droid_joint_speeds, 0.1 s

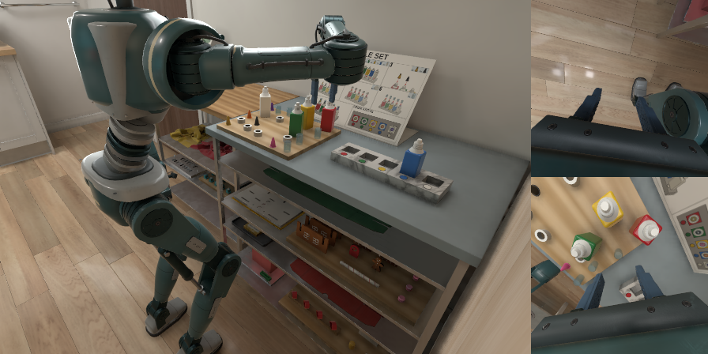R joints 94 48 -87 91 -87 97 -23, 501 -257 1014, 0 -1 -100, 92 -40 0, 56. L joints 27 40 -117 74 -162 28 -86, 144 290 462, -1 0 -100, -1 -100 1, 61. Torso joints 395. Base. Camera -311 -790 1309, 61 59 -53, 70 -71 1

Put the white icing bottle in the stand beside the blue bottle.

[0.00, -0.60, 0.03, -0.16, 0.04, 0.03, 0.73, 0.49, 0.00, 0.00, 0.00, 0.00, 0.00, 0.00, 0.00, 0.44, 0.000, 0.000, 0.000, 0.00]
